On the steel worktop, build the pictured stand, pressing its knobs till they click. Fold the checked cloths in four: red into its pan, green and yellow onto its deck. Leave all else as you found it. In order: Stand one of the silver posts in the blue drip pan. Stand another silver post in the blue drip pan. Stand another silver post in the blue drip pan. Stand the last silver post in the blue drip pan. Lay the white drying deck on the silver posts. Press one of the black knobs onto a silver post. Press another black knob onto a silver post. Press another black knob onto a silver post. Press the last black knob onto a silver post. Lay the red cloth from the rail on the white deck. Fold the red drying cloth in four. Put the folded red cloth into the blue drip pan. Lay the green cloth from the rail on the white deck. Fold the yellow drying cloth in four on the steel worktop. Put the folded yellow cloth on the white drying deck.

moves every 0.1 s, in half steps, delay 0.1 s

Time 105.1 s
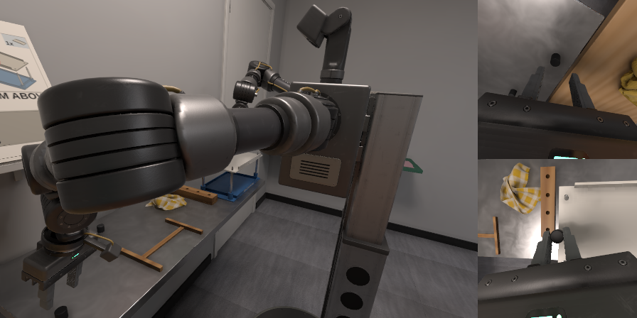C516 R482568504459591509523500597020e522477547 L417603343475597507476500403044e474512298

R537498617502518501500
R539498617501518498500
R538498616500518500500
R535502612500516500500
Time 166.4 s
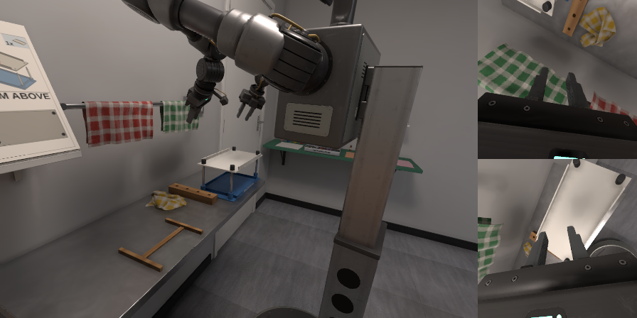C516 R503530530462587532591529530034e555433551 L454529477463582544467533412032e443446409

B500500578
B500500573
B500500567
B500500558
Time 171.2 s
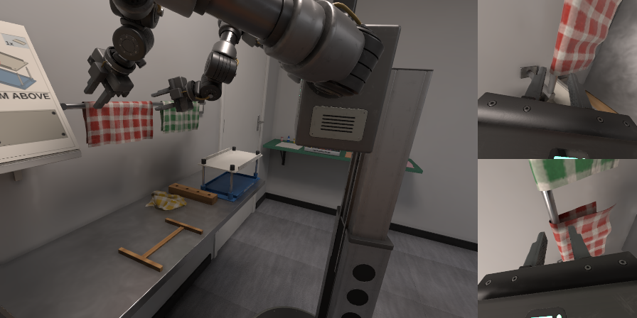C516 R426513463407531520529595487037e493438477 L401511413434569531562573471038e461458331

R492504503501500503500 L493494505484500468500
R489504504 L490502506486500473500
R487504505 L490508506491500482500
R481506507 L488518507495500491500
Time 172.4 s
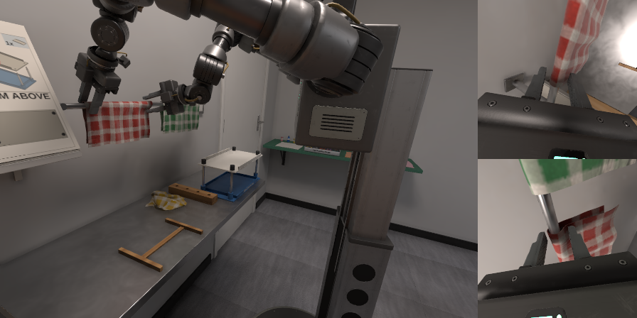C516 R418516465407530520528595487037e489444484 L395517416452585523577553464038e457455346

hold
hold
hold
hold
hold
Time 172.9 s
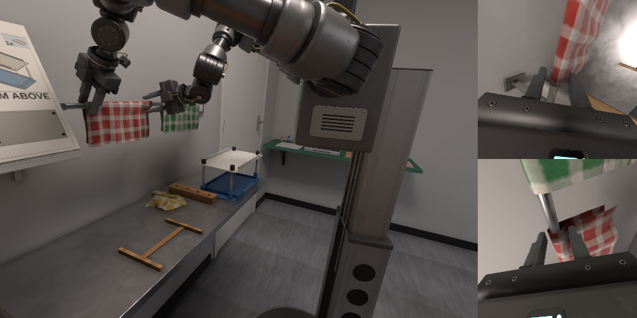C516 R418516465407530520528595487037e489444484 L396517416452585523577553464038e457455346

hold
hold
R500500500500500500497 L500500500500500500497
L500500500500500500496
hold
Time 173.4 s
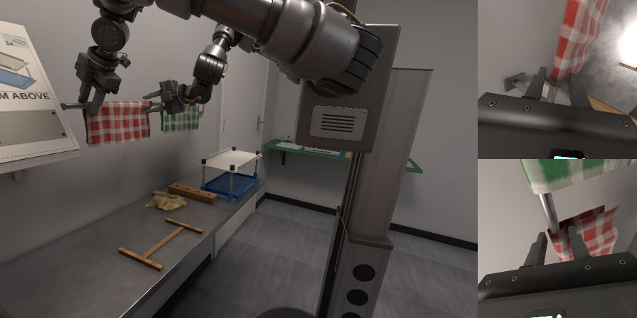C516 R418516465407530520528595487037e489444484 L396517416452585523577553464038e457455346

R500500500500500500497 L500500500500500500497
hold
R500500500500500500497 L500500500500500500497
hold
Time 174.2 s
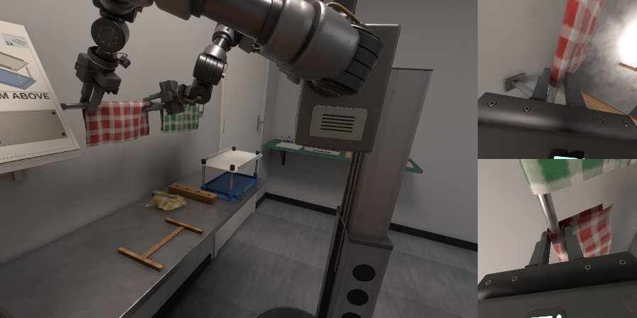C516 R418516465407530520528595487025e489444484 L396517416452585523577553464025e457455346

R500498500500500500497 L500498500500500500497
R500500500
R500500500500500500497 L502500501500500500497
hold
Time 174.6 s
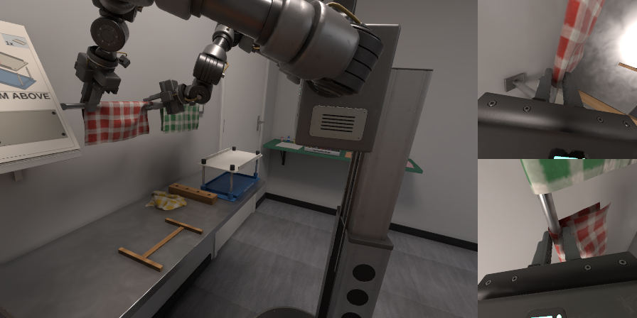C516 R418516465407530520528595487020e489444484 L395517416452585523577553464019e457455346

hold
hold
hold
hold
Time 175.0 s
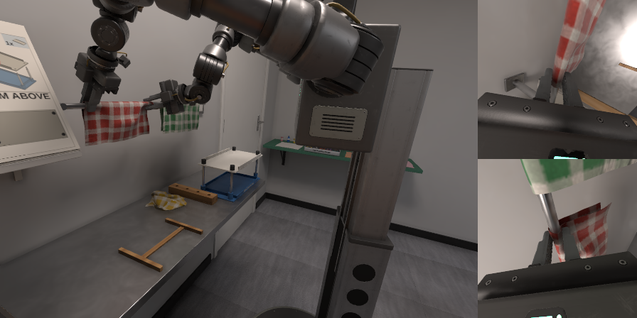C516 R418516465407530520528595487019e489444484 L395517416452584523577554464019e457455346

R503500499
L503498499
R504498497 L504496500
R506498496 L505494498
R508498497
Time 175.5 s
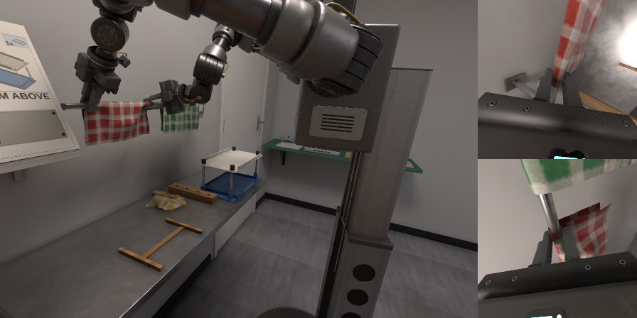C516 R418516465407530520528595487019e489444484 L395517416452585523577553464019e457455346

R509498495 L505492498
R509498495 L505492498
R509498495 L505492498
R508498497 L505492498
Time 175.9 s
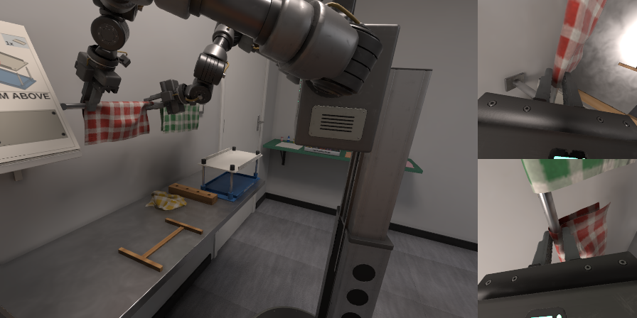C516 R418516464407530520528595487019e489443484 L396516416452585523577553464019e457455346

R508498497 L505492498
R508498497 L505492498
R509498495 L505492498
R509498495 L505492498
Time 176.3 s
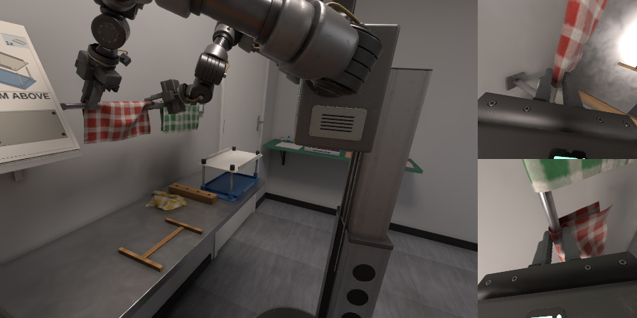C516 R419515464407530520528595487019e490443483 L396515415452585523577553464019e457454346

R509498495 L505494498
R509498495 L504496497
R506498496 L503498499500500500497
R503500499500500500497 L501498498
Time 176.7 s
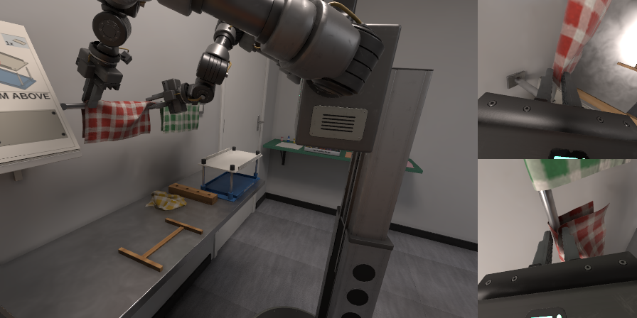C516 R421515463407530520528595487017e490443482 L397514415452584523577553464016e458454345

R503500499 L502496501
R503498499 L503496499498500499497
R505498498500500500497
R504498497 L503498499500500500497
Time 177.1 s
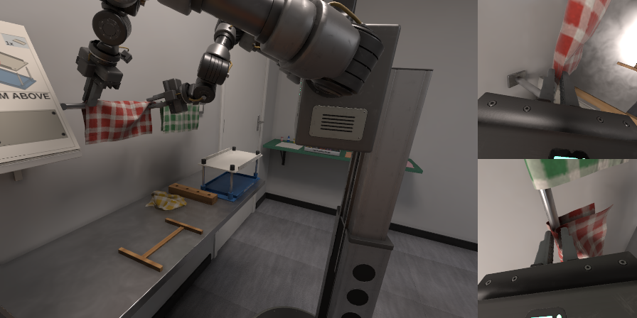C516 R421515463407530520528595487014e490443482 L397513415452585523577553464011e458453345

R504500497500500500497 L503496499
R503498499 L503496499500500500497
R504498500500500500497 L503496499
R504498500 L504500497
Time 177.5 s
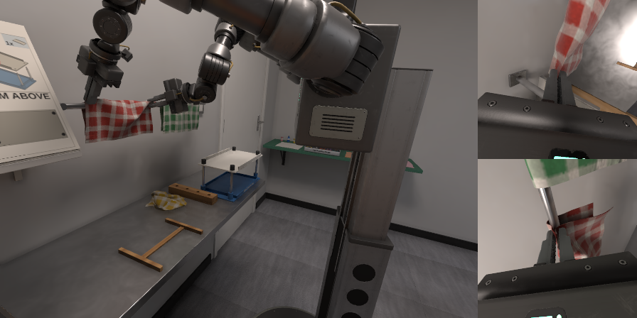C516 R422515463407530520528595487008e490442481 L398512415452584523576554464003e458453345

R503500499
R501500498 L501502498
L500504500501500498508
R500500500500500500496
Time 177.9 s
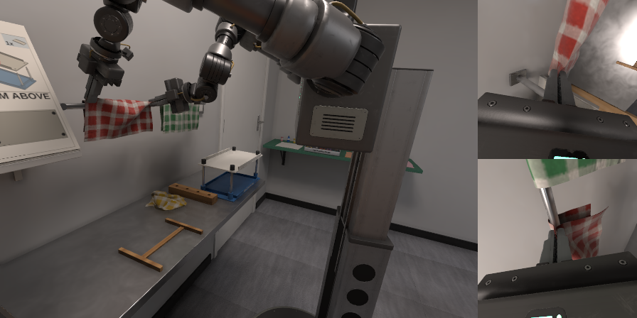C516 R423514463407530520528595487003e490442481 L398512414452585523577553464003e458452345

hold
hold
R500500500500500500508
hold
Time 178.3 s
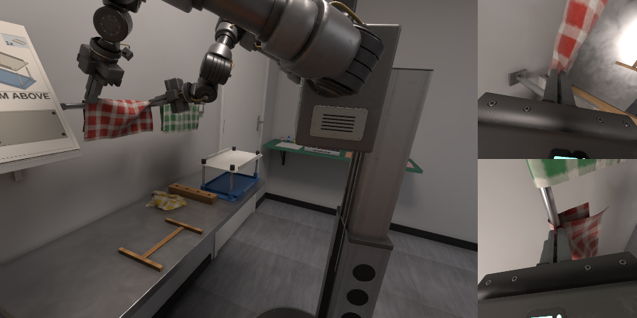C516 R423514462407530520528595487003e490442481 L398512414452585523577553464003e458453344

hold
hold
hold
R498500499
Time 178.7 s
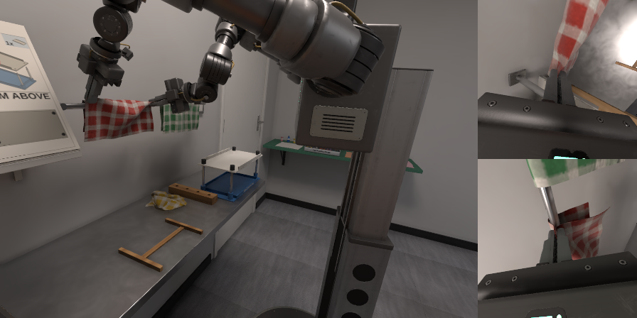C516 R423514462407530520528595487003e490442481 L398512414452585523577553464003e458453344

hold
hold
hold
hold
hold
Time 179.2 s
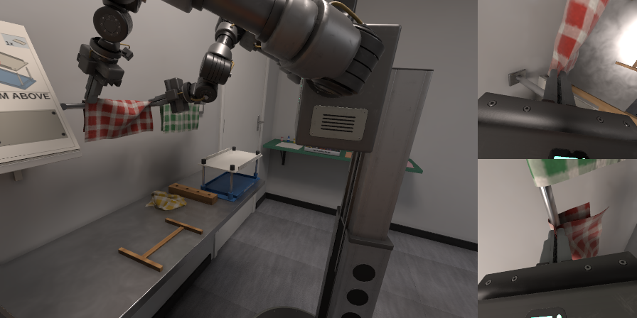C516 R423514462407530520528595487003e490442481 L398512414452585523577553464003e458453344

R499502502500500500504 L497502501500500500504
hold
hold
R498500499
hold
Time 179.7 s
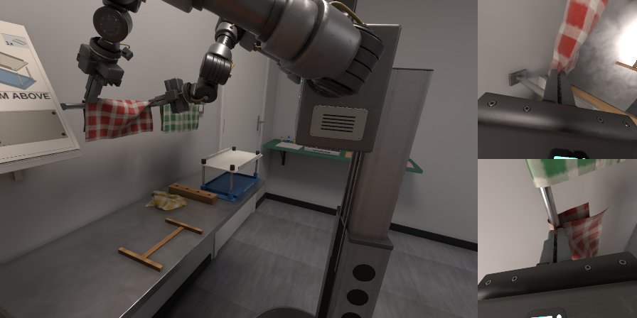C516 R423514462407530520528595487003e490442481 L398512414452585523577553464003e458453344

hold
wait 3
R503498499499500497500 L503502499
R508496497496500494500 L508500497
R513492495494500488500 L517498493501498503500
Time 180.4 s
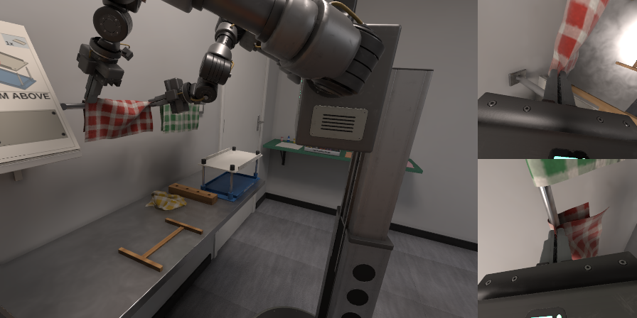C516 R423514462407530520528595487003e490442481 L399512414452585523577553464003e458453344

R519490493493500483500 L527496491
R526486492491498478500 L535494488503500504500e510492469
R531486491490498475500 L540492486504500502500
R533486491488498474500 L542494487504500502500
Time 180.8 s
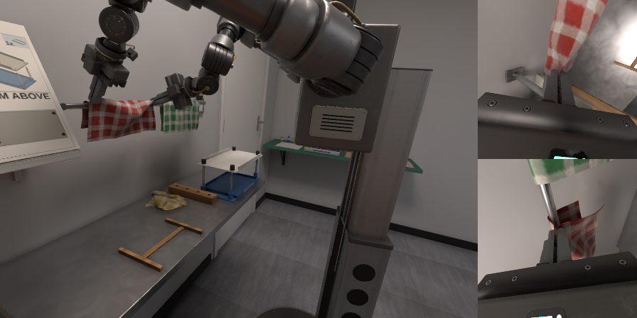C516 R426513461411541518538591483003e492437486 L403512413451584524576555465003e459452340

R533492491488498474500e521468543 L541498489
R530496492489496472500 L540502490503498499500
R529502494491494473500 L542506491502496496500e511484487
R529508499491494473500 L543510494501494494500e512474494
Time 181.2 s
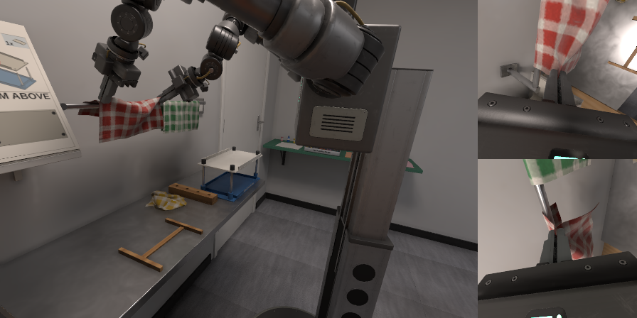C516 R432511459419557513554581477003e496431495 L411511410450583525576556467003e461451335

R531514500491494473500 L545512495500494491500e509476500
R533516500491494473500 L545514495498494490500e506484501
R531514500493494472500 L545514495498494490500e506482501
R531516500491494472500 L545514495498494490500e507480503
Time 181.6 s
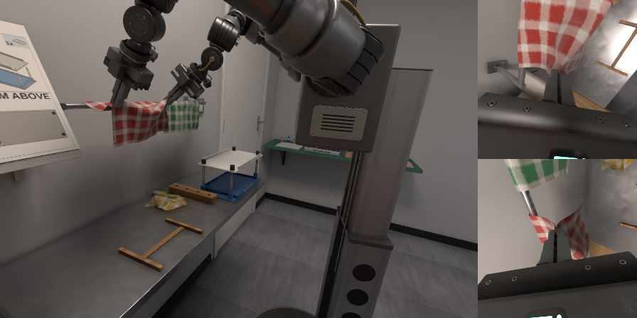C516 R438513459430571506568569475003e498430504 L420513409453585523580553470003e463447334

R531514500491494473500 L545514495501494489500e507482503
R532516502491492473500 L546516497501494489500e504490506
R530518508492492474500 L546520502501492489500e499494511
R524526520496490476500 L545526513499490488500e494496526
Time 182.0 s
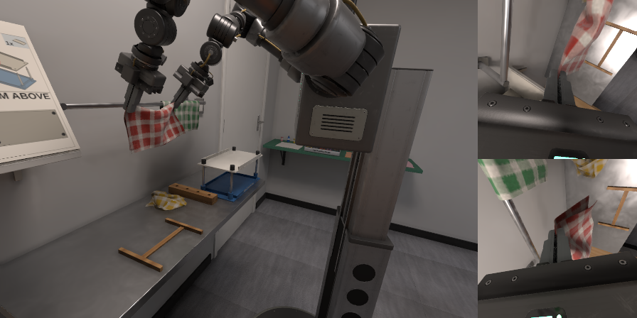C516 R445516459444583499580554475003e499431512 L429516408457588521584547474003e464444334

R517534530497486479500 L544534523500486487500e492490540
R510542545499482479500 L544542539501484485500e490488557
R504546555498482481500 L541546549502482486500e486496566
R502546556501482485500 L538546549502482486500
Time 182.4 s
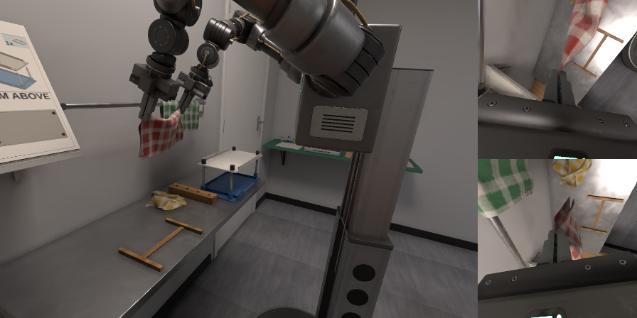C516 R448522464458590493590540482003e499436521 L437522412463591518590540482003e463442342

R501540549501484489500 L533538542502484487500
R501530534500488491500 L526528530503488490500
R501518521501492494500 L516520517503492495500
L508510506502496496500
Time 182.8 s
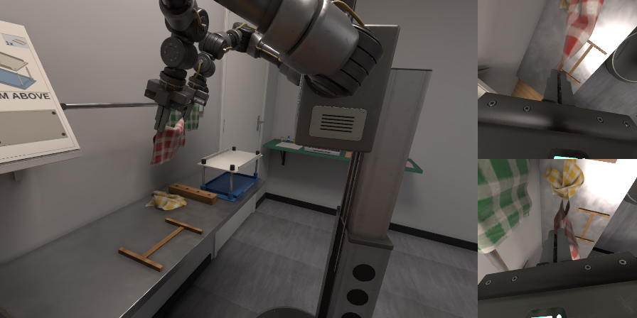C516 R449530474467594488594532492003e500442531 L444530421469594515594532492003e460444353

R501502503
hold
hold
hold
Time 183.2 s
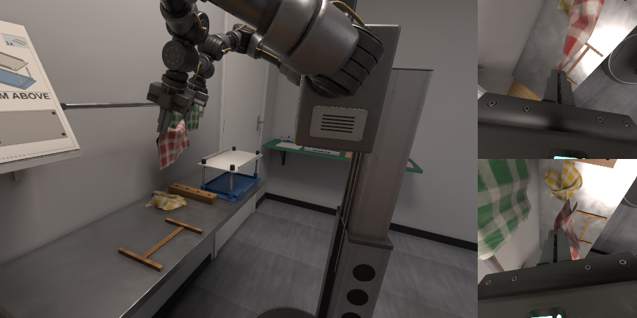C516 R449531475468594488595531494003e500443532 L445532421470594515595531494003e459445354

R500500500
hold
hold
hold
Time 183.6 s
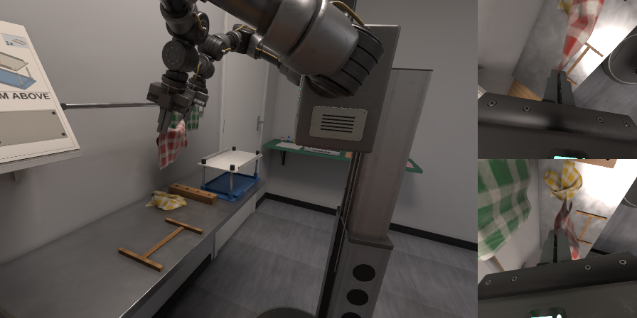C516 R449531475468594488595531493003e500443532 L445532421470594515595531494003e459445354

hold
hold
hold
hold
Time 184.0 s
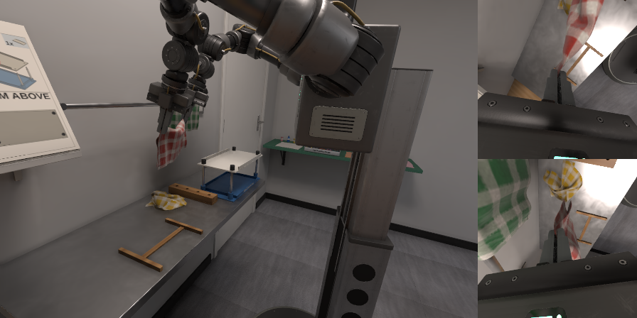C516 R449531475468594488595531493003e500443532 L445532421470594515595531494003e459445354

hold
hold
hold
hold
